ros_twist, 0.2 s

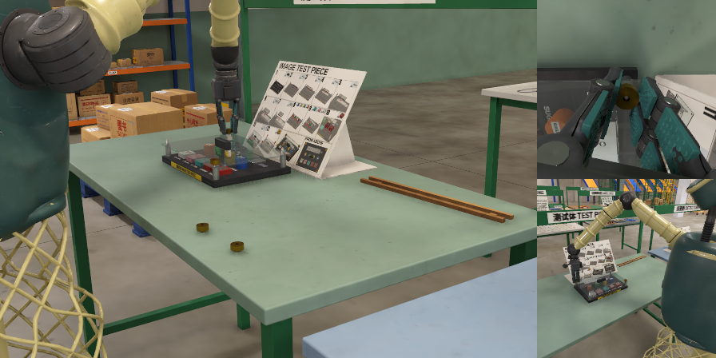R 826 -101 80, 0 1 -100, 66 -76 0, 21. Base. Camera -846 -1113 466, 85 45 -27, 46 -89 -3

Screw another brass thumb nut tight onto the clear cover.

twist: {linear: {x: 0.000, y: 0.000, z: 0.000}, angular: {x: 0.00, y: -0.03, z: -2.26}}
gripper: {position: 0.000}
cmd_vel: {linear: {x: 0.000, y: 0.000}, angular: {z: 0.00}}
